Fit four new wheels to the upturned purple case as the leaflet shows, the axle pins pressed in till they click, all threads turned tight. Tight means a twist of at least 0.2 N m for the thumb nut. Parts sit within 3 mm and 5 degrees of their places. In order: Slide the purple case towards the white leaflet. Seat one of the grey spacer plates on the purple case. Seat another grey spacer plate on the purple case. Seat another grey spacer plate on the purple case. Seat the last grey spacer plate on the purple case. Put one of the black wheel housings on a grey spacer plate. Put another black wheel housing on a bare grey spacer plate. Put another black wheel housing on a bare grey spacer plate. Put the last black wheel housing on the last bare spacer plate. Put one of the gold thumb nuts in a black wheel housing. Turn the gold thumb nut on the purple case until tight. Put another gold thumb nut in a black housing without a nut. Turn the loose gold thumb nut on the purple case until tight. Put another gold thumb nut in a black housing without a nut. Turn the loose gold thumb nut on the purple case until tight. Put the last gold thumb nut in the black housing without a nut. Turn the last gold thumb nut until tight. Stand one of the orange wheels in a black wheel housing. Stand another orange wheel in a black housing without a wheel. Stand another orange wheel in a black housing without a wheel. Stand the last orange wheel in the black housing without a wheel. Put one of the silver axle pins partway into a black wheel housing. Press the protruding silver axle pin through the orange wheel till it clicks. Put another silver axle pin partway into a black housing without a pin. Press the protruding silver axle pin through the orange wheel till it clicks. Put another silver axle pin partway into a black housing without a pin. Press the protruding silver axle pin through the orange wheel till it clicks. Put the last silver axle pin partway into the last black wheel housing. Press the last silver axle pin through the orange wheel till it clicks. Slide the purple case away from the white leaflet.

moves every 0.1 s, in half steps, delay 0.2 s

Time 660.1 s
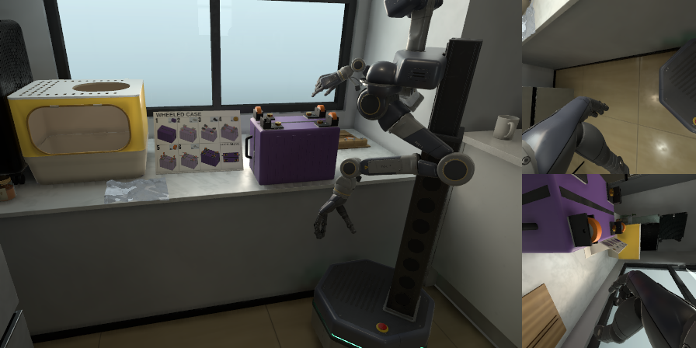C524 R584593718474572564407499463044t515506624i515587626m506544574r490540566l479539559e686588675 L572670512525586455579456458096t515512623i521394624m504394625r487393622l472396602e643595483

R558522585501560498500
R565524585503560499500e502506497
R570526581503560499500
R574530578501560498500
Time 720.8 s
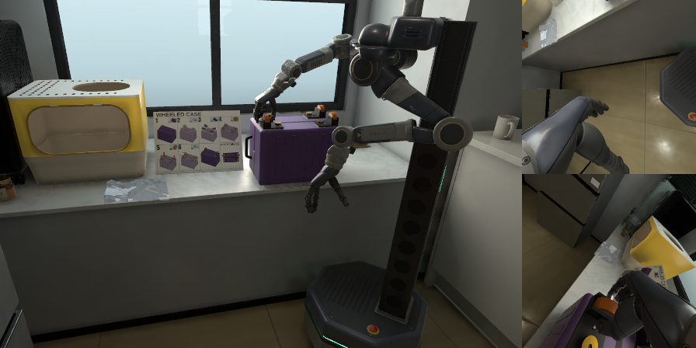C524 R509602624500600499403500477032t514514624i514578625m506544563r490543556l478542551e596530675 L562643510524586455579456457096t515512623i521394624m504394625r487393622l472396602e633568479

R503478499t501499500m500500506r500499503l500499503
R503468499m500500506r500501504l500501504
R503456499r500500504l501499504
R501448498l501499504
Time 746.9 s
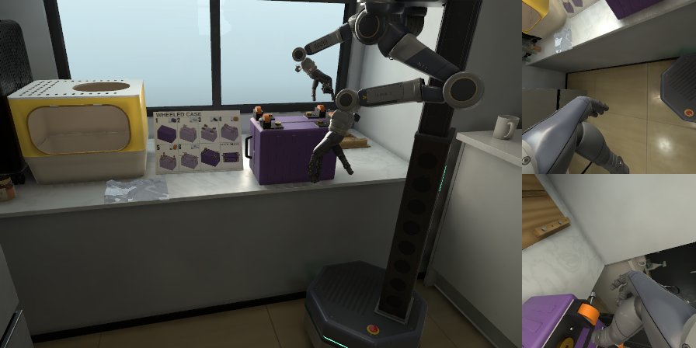C524 R581591679510590459597500524056t515499624i515595625m507544574r490540566l478539559e616507686 L562614510524586455579456457096t515512623i521394624m504394625r487393622l472396602e633540480

R503538495
R501532494
R503526495
R503520495
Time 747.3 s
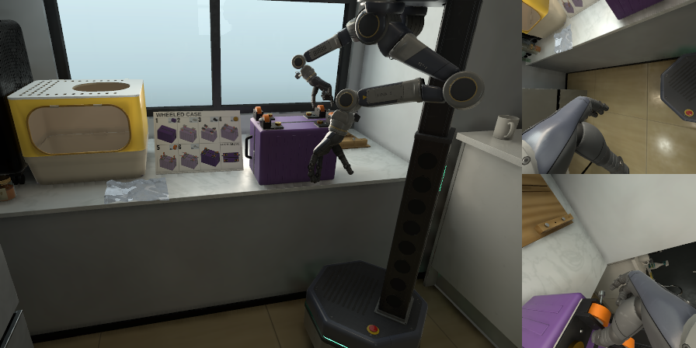C524 R581600678510590459597500524056t515499624i515595625m507544574r490540566l478539559e614512684 L562614510524586455579456457096t515512623i521394624m504394625r487393622l472396602e633540480

R502514497
R501508498
R501504498
hold
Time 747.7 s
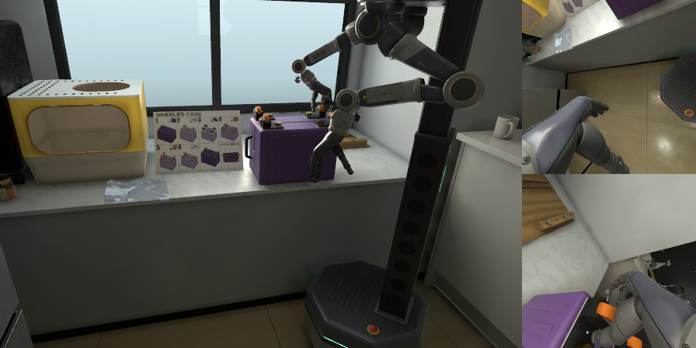C524 R581603678510591459597500524056t515499624i515595625m507544574r490540566l478539559e613514684 L562614510524586455579456457096t515512623i521394624m504394625r487393622l472396602e633540480

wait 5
R504498498
hold
hold
R503498499501500498500
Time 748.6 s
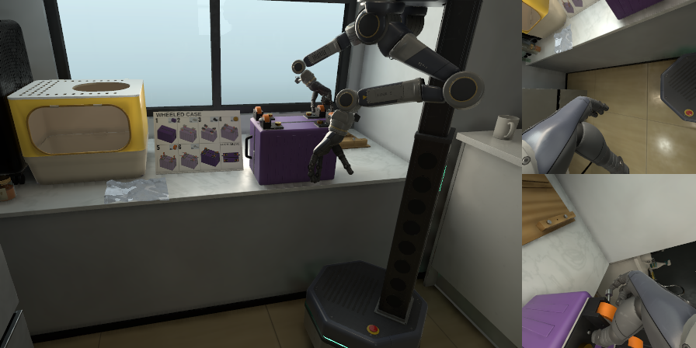C524 R582603678510591459597500524056t515499624i515595625m507544574r490540566l478539559e613515684 L562614510524586455579456457096t515512623i521394624m504394625r487393622l472396602e633540480

hold
R501500498t500506500i500494500
Rt500514500i500486500
Rt500514500i500487500
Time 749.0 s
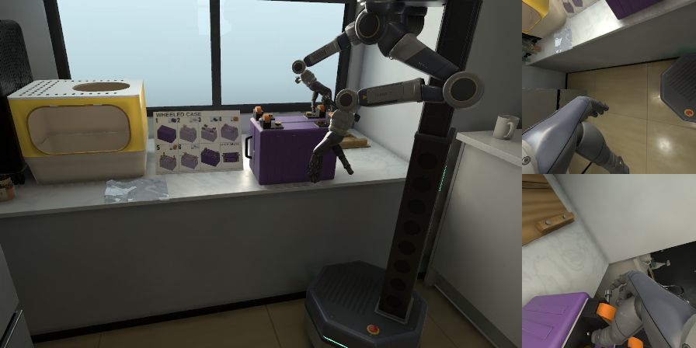C524 R582603678511591459597499524054t515500624i515593625m507544574r490540566l478539559e613515684 L562614510524586455579456457096t515512623i521394624m504394625r487393622l472396602e633540480

Rt500513500i500487500
Rt500505500i500497500
R503498499t501516499i501487499m500500497r500500498l501500498
Rt502530496i503474496r500500497
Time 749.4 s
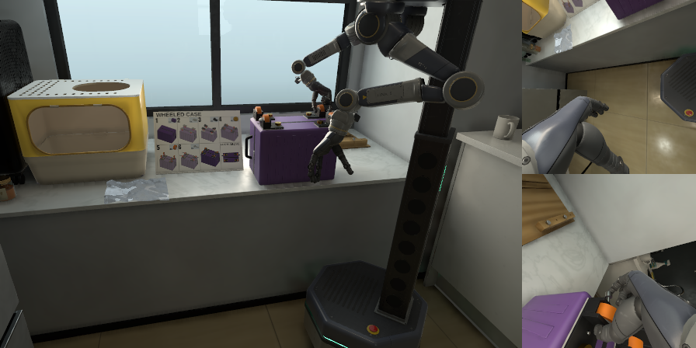C524 R582603678511591459597499524040t515508624i515582625m507544574r490540566l478539559e613515684 L562614510524586455579456457096t515512623i521394624m504394625r487393622l472396602e633540480

Rt503538492i504466492m500500497r500500497l501501497
Rt503538492i504469492m500500497r500500497
Rt502542489i504465490m500500497r500500497l501500498
Rt503543488m500500497r500500497l500500498
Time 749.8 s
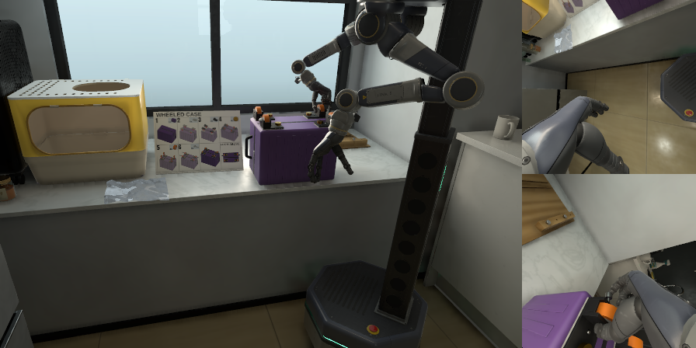C524 R581603677510591459597500523031t516512624i516571625m507544571r490540563l479540556e613515684 L562614510524586455579456457096t515512623i521394624m504394625r487393622l472396602e633540480

Rt503542487i503478492m500500497r500500497l500500498
Rt503540488m500500497l500500498
Rt503539489m500500497r500501497l500501498
Rm500500497l500501498
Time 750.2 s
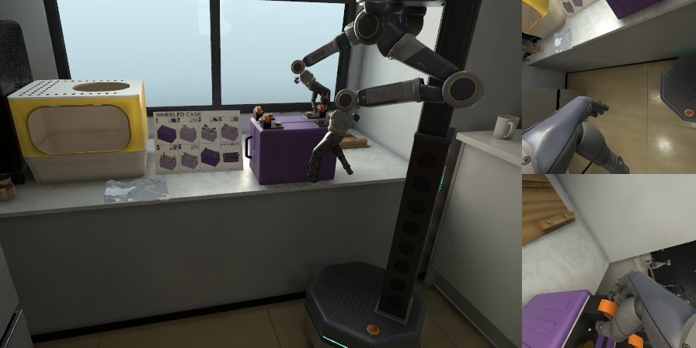C524 R581603677510591459597500523027t515514624i516567624m507544567r490540559l479540554e613515684 L562614510524586455579456457096t515512623i521394624m504394625r487393622l472396602e633540480

R508498502
R506498501
R504498500t503540488m500501499r500501499l500501499
R503496499t503541487
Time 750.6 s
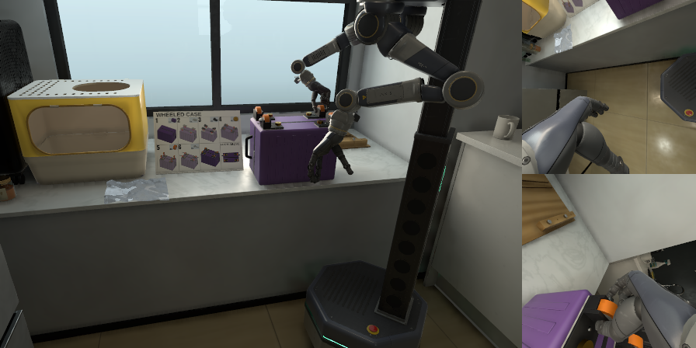C524 R581603677510591459597499523027t515514624i517567624m507544564r490541557l479541552e613515684 L562614510524586455579456457096t515512623i521394624m504394625r487393622l472396602e633540480

R501496498
R499496497r499501499
R499494497
R499494497t503538488i502473490r499501499
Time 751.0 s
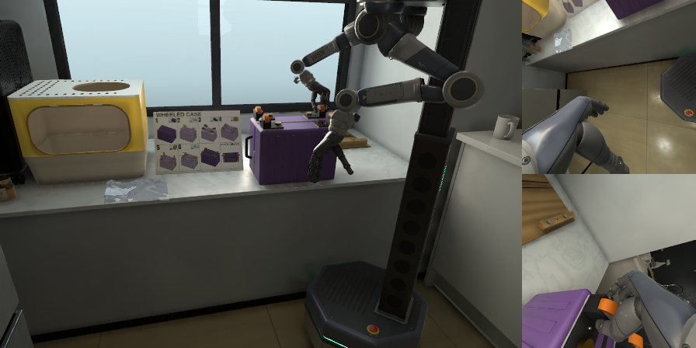C524 R580603677511591459597499523026t516517624i517570625m507545563r490542556l478542551e612515683 L562614510524586455579456457096t515512623i521394624m504394625r487393622l472396602e633540480

R499494497
R499494495
Rt504535489
hold
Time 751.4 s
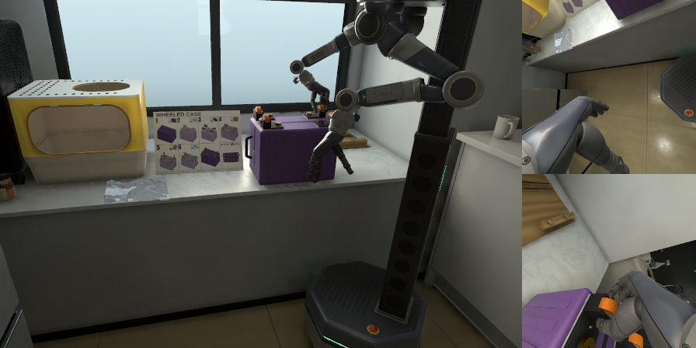C524 R580603677511591459597499524025t515518624i514571624m507545563r489543556l478542551e611515683 L562614510524586455579456457096t515512623i521394624m504394625r487393622l472396602e633540480

hold
Rt503534489i505473491
hold
hold
R499494497t502535489i504471490
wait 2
R500496500501500503500
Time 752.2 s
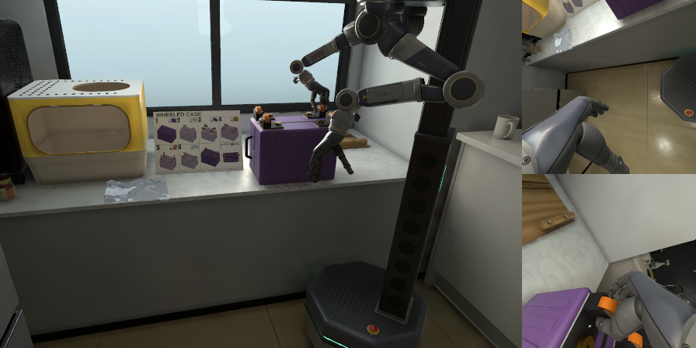C524 R579603677511591459597499524025t517519624i518572625m507545563r489543556l478542551e611515683 L562614510524586455579456457096t515512623i521394624m504394625r487393622l472396602e633540480

R500496500t500534489i500469489
hold
Rt500526493i501476493
Rt502509499i503491499
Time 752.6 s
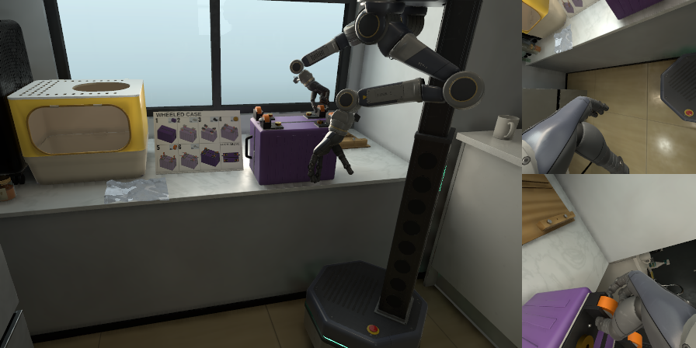C524 R579603677511591459597499524024t516519624i515572625m507545563r489543556l478542551e611515683 L562614510524586455579456457096t515512623i521394624m504394625r487393622l472396602e633540480

R501494494502500501500t502499500i504500500
R500494496t502498500i503502500
Rt501497500i502503500
Rt500496499i501503500
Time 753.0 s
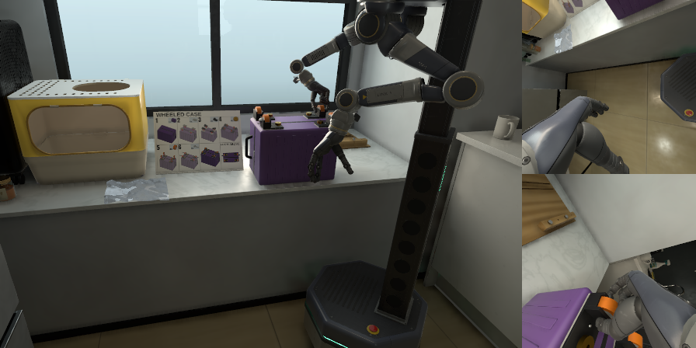C524 R579603677511591460597499524027t517517624i517574625m507545563r489543556l478542551e611515683 L562614510524586455579456457096t515512623i521394624m504394625r487393622l472396602e633540480

Rt499492500i499509500m500499505r500500503l500498504
R502496501t498494500i498509500m500498507r500499503l500499503
R502490501498500499500i497504500m500498508r500498507l501498506
R502478501m500500506r500499503l501500503e499484502
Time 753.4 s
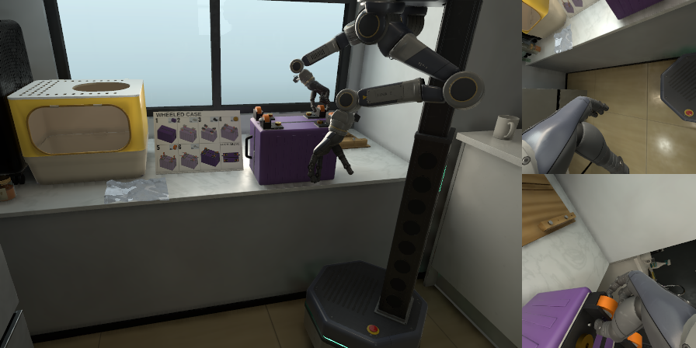C524 R579602677510591460597499524037t517511624i518582625m507544566r490542557l478541553e612514683 L562614510524586455579456457096t515512623i521394624m504394625r487393622l472396602e633540480

R501466503t499500500r500500502l500500503e502474504
R501456505t499501500m500501502r500500502l500500502e506472506
R499450506e504470505
R500458504r500500502
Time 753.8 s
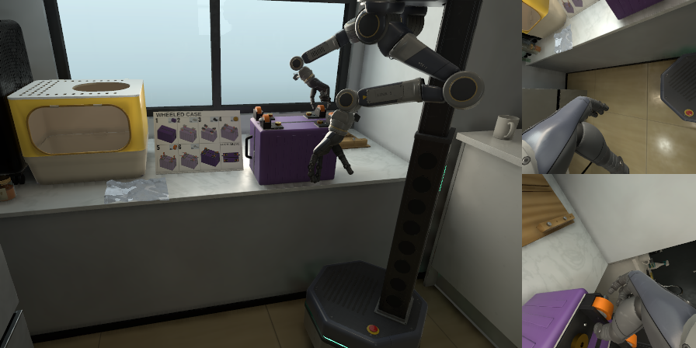C524 R579595678511591459597499524039t515510624i516583625m507543573r490541562l478540557e612510684 L562614510524586455579456457096t515512623i521394624m504394625r487393622l472396602e633540480

R501470503r500500502l501500501
R502484501
hold
Rr500499501
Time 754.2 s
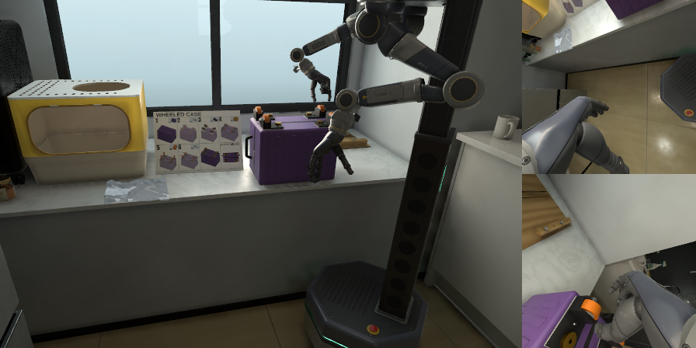C524 R579589679511591459597499524039t515510624i516583625m507544574r490541565l478540559e613506685 L562614510524586455579456457096t515512623i521394624m504394625r487393622l472396602e633540480

R501500498
R502500501t500504500i499496500
R504504512498494499500t500512500i499488500
R509508528498486499500i500488500
R512516554497476498500t500506500i500497500
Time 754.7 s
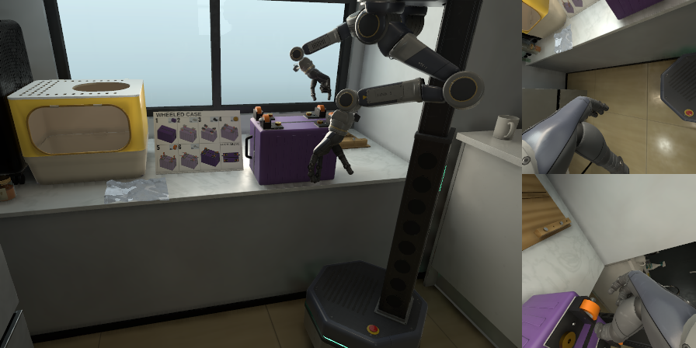C524 R579589680512590459597499526032t515514624i515578625m507544574r490540566l479540559e613506685 L562614510524586455579456457096t515512623i521394624m504394625r487393622l472396602e633540480

R518524578494464499500t500508499i501491499r500500499
R522530592494456499500t500501500i500497500r500501500e485512494
R526534597495452497500t500502500e484514493
R530536597494450494500t501511498i501489497m500500499r500500499l500500499e486520492
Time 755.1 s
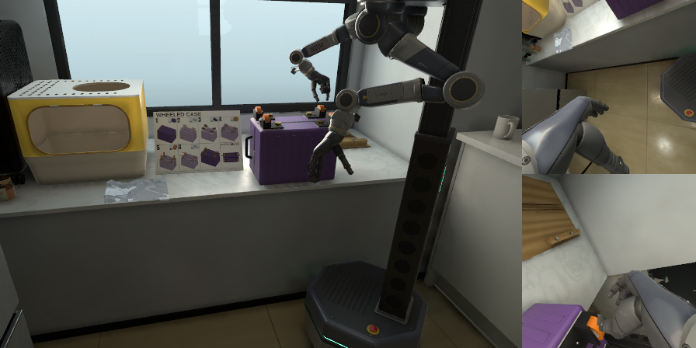C524 R582593693521589459590499544018t515524624i515569625m507544574r490540565l479540559e611509684 L562614510524586455579456457096t515512623i521394624m504394625r487393622l472396602e633540480

R533536594494448494500t500501500i499500500m499500501r500500501l500499501e502532497
R533536589496448495500i500503501r500500501e518540501
R536538584496448495500r500500501e528542503
R538538576497448493500i500502500e535540504
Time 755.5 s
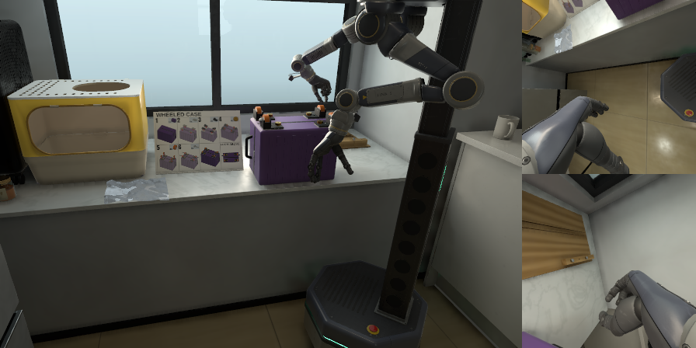C524 R589601714539585465567500574011t515528623i515565625m506544574r490540566l478539559e611515683 L562614510524586455579456457096t515512623i521394624m504394625r487393622l472396602e633540480

R540538570499448495500e543536507
R540538561499448495500e549530508
R541538552500448493500e550522506
R543538544500446493500e558518509
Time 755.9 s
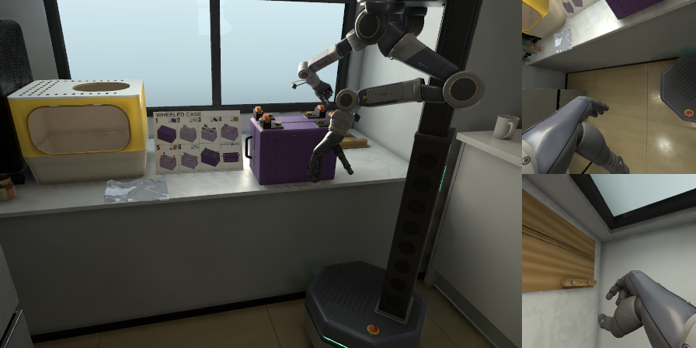C524 R598609732554582480535500594017t515525624i515569625m506544575r490540566l478539560e619523684 L562614510524586455579456457096t515512623i521394624m504394625r487393622l472396602e633540480

R543538537500446493500e566520507
R543536526501448494500e575524503
R544536517501450494500e578526498
R540532507501456494500e574522493
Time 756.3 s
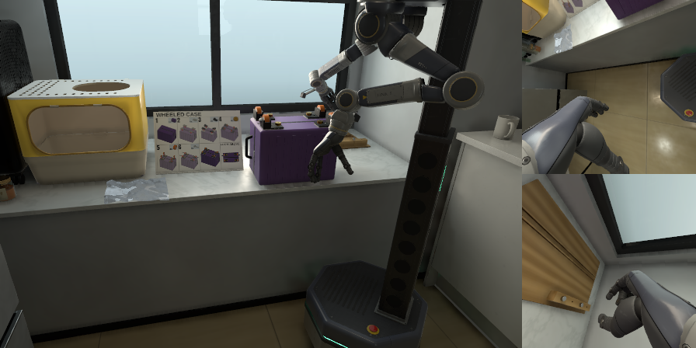C524 R608617742563578502496500600017t515525624i515569625m506544575r490540566l478539560e633528685 L562614510524586455579456457096t515512623i521394624m504394625r487393622l472396602e633540480

R535528500502462497500e566520491
R524518495502474497500e547514491
R515510495501484498500e530510492
R507504497
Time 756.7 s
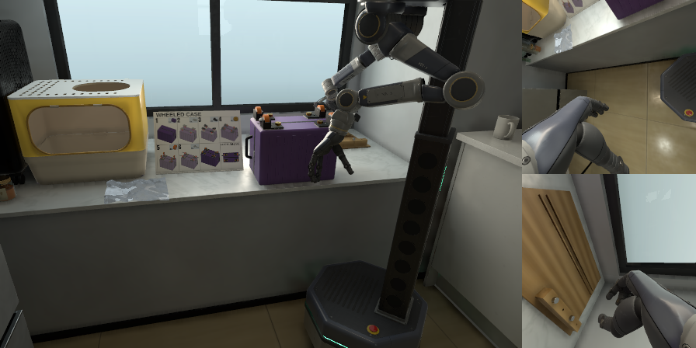C524 R616624745562575522466500594017t515525624i515569625m506544575r490540566l478539560e646532683 L562614510524586455579456457096t515512623i521394624m504394625r487393622l472396602e633540480

hold
hold
hold
R501500498 L501504498
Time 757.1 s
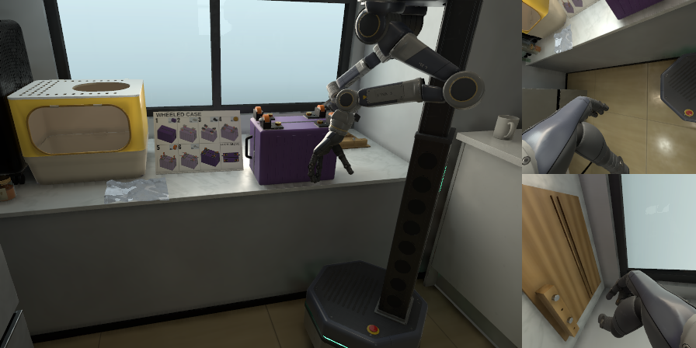C524 R617625745562575526461500592017t515525624i515569625m506544575r490540566l478539560e648532683 L562614510524586455579456457096t515512623i521394624m504394625r487393622l472396602e633540480

R501512498e500514500 L501514498e498514499
R499528497e502530501 L501528498e501530498
R499540497e500544500 L499542497e500542500
R501548498e497548498 L499552497e499544502
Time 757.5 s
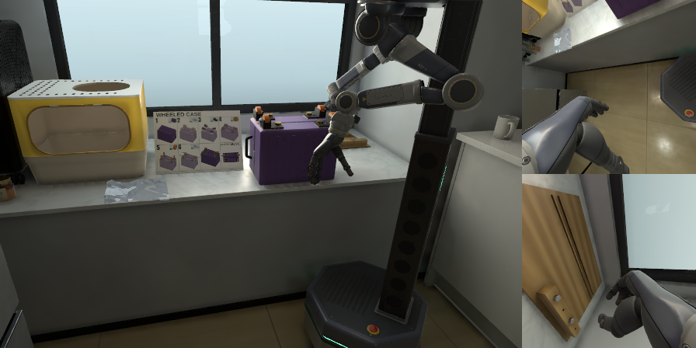C524 R617629745561575526461500592017t515525624i515569625m506544575r490540566l478539560e648536683 L562618510524586455579456457096t515512623i521394624m504394625r487393622l472396602e633543480

R501546498e497546498 L501548498e499542502
R501538498e500540500 L501540498e500540500
R501534498e502538501 L502536497e501538498
R502538497e502540501 L502540497e500540500
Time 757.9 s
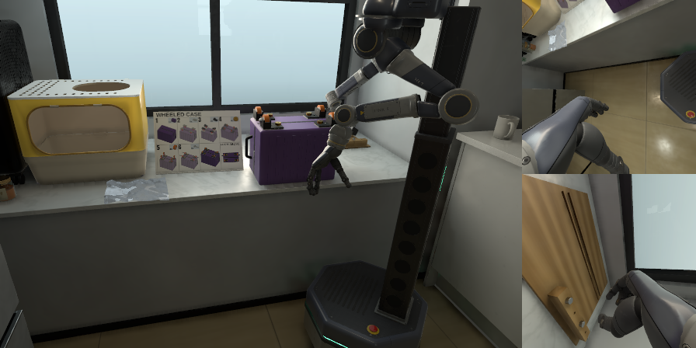C524 R617639745562575526461500592017t515525624i515569625m506544575r490540566l478539560e648546682 L562628510524586455579456457096t515512623i521394624m504394625r487393622l472396602e633552480

R501538498e500542500 L501542498e500542500
R501538498e500542500 L501542498e500542500
R501538498e500542500 L499540497e500542500
R501534498e502536501 L499534497e500540500
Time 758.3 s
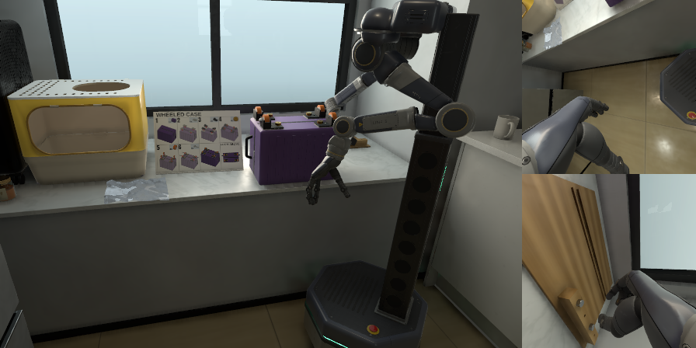C524 R617648745562575525462500592017t515525624i515569625m506544575r490540566l478539560e648555682 L562637510524586455579456457096t515512623i521394624m504394625r487393622l472396602e633561480

R501520498e505526503 L501522498e501530498
hold
L501500498
hold
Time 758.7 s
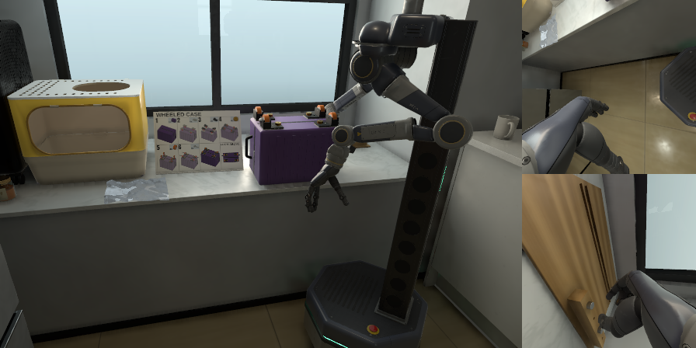C524 R617653745562575526462500592017t515525624i515569625m506544575r490540566l478539560e649560683 L562642510524586455579456457096t515512623i521394624m504394625r487393622l472396602e633568480

hold
hold
R501508498
R504516500e501520491
R506524501e502532485
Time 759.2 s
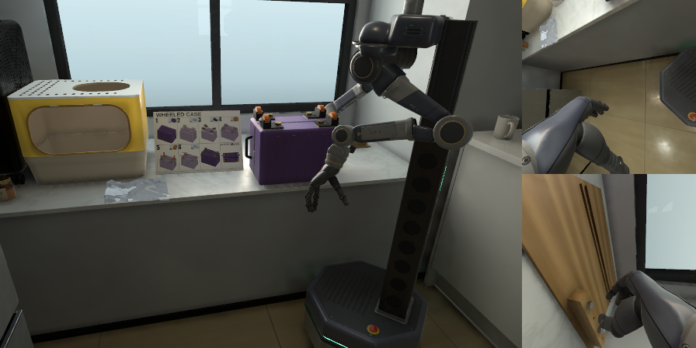C524 R617653745562575526462500592017t515525624i515569625m506544575r490540566l478539560e648561683 L562642510524586455579456457096t515512623i521394624m504394625r487393622l472396602e633567480

R511530502503500499500
R511530502
R507526500
R506518501
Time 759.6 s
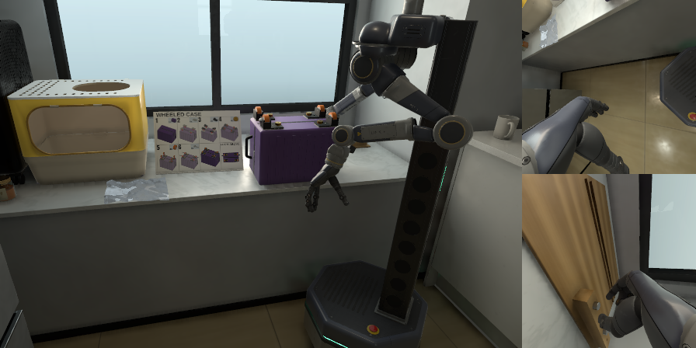C524 R619659745562574526462500592017t515525624i515569625m506544575r490540566l478539560e647567680 L562642510524586455579456457096t515512623i521394624m504394625r487393622l472396602e633567480

R504512500
hold
hold
hold
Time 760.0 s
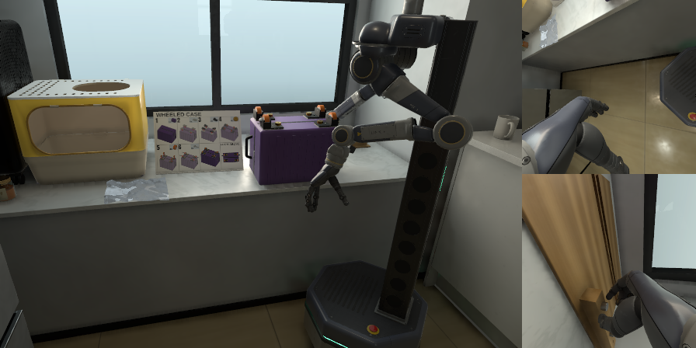C524 R620663746562574526462500592017t515525624i515569625m506544575r490540566l478539560e646569679 L562642510524586455579456457096t515512623i521394624m504394625r487393622l472396602e633567480

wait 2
Rt500505500i500493500
Ri500491500
R500498500i500496500
Rt500504500i500496500
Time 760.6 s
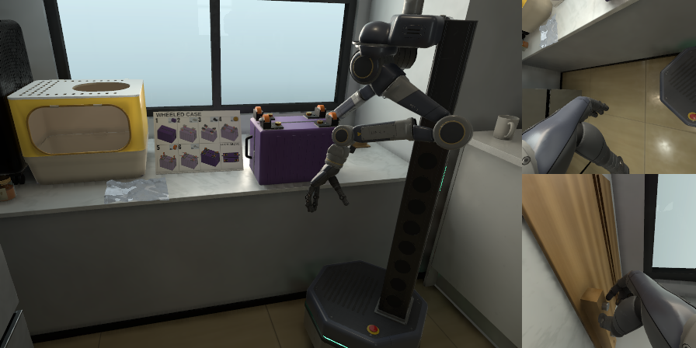C524 R620663746562574526461499592010t515529624i515563626m506544575r490540566l478539560e646569679 L562642510524586455579456457096t515512623i521394624m504394625r487393622l472396602e633567480

Ri500497500
Rt500503500
Rt500501500i500497499
Rt501505499i501493498m500500498r500500498l501501498
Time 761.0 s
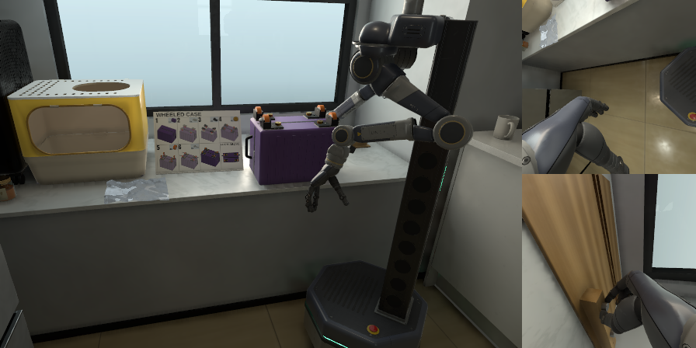C524 R620663746562574526461499592006t515531624i515561626m506544575r490540566l478539560e646569679 L562642510524586455579456457096t515512623i521394624m504394625r487393622l472396602e633567480

Rt501506499i501493498m500500497r500500497l501500497
Rm500500497r500500497l501500497
Rm500500497r500500497l500500497
Rm500500497r500500497
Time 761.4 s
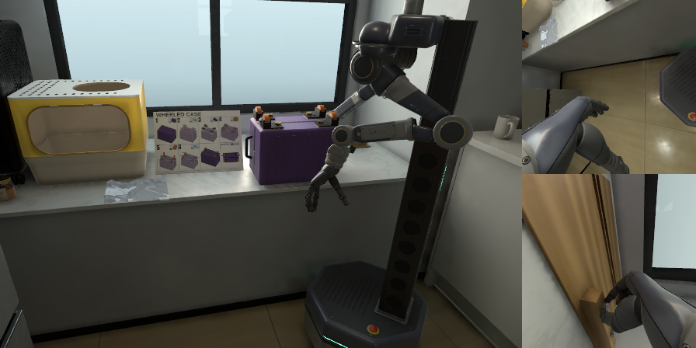C524 R620663746562574526461499592004t515532624i516559625m506544572r490540564l479539557e646569679 L562642510524586455579456457096t515512623i521394624m504394625r487393622l472396602e633567480

Rm500500497r500500497l500500498
Rm500500497l500501498
Rm500500497r500501498
Rt501504499
Rt501505498r500501499
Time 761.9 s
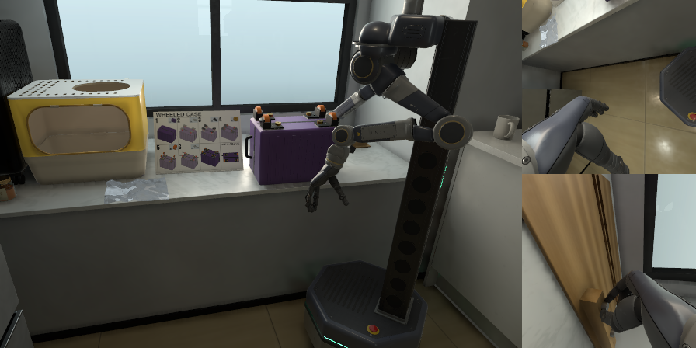C524 R620663746562574526461499592004t515533624i516560625m506544567r490541560l478540554e646569679 L562642510524586455579456457096t515512623i521394624m504394625r487393622l472396602e633567480

Rt501506498i501492498m500500498r500501499l500501499
Rt501508498i502491498r500501498
Rt501505499i501494498l500501499
Rt501506498i501492497r500501499
R501496498m500500499l501500499
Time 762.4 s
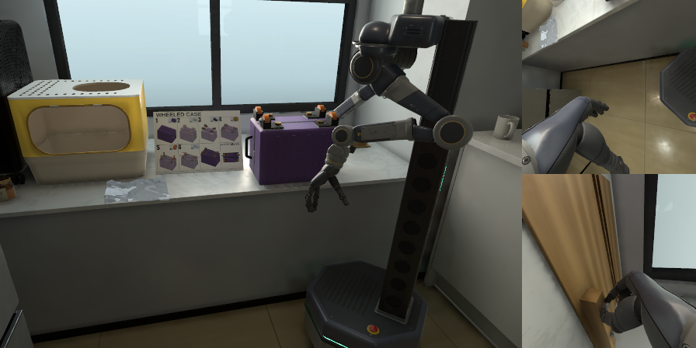C524 R620663746562574526461499592004t515533624i516559626m506544565r490542558l478541553e646569679 L562642510524586455579456457096t515512623i521394624m504394625r487393622l472396602e633567480

R502488497t500505499i501493498
R502478497t500504499i501494498
R501470498l500500501
R501468498t500505499m500500501
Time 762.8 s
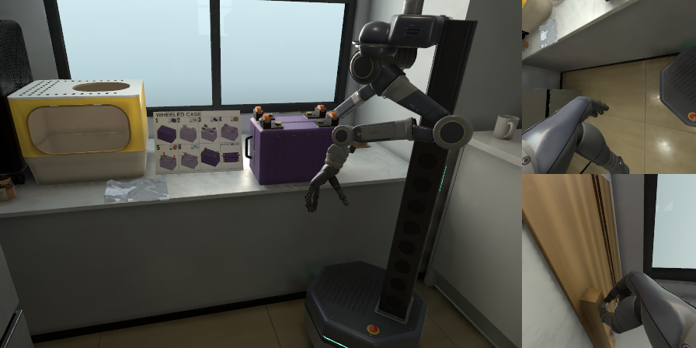C524 R620661746562574526461499592004t515533624i516559625m506544564r490542557l479541552e648568679 L562642510524586455579456457096t515512623i521394624m504394625r487393622l472396602e633568480

R501468498
R503470499
R501474498
R501482498
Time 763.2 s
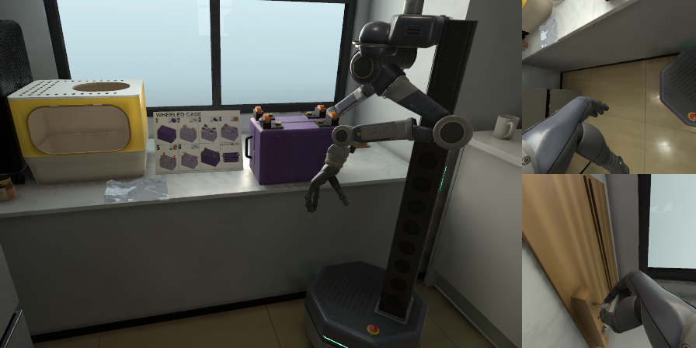C524 R620654746562574526461499592005t515532624i516559625m506544565r490542558l478541553e651564681 L562642510524586455579456457096t515512623i521394624m504394625r487393622l472396602e633567480

hold
hold
hold
hold
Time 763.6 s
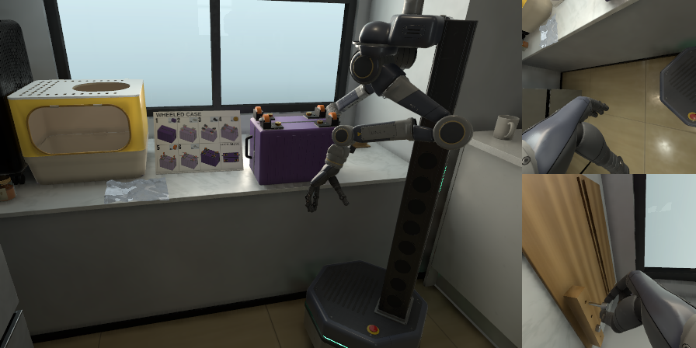C524 R620652746562574526461499592005t515532624i516559625m506544565r490542558l478541553e652563681 L562642510524586455579456457096t515512623i521394624m504394625r487393622l472396602e633568480

R499498497
hold
R499498497
R499498497
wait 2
R505482496498502499500e505484508
R511462493499504497500e515472509
R526436488499510495500t501507498e529460510
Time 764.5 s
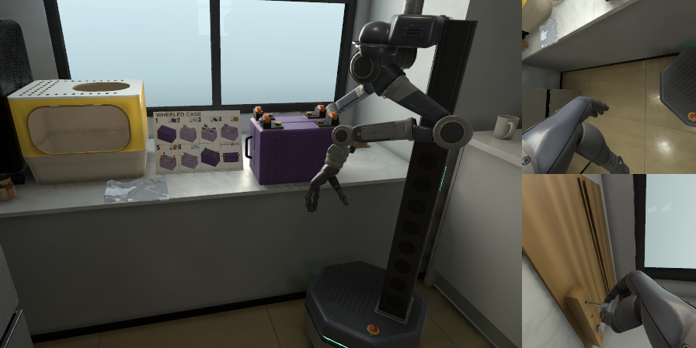C524 R620651746562574526462500592005t515532624i516559625m506544565r490542558l478541553e653562682 L562642510524586455579456457096t515512623i521394624m504394625r487393622l472396602e633568480

R538418479495516492500t501506498e536450510
R556416468491522488500t501507498
R571424456489530484500t501508498i501492498m500500499l500500499
R578434444485536482500t501509497i502491497m500500498r499500499
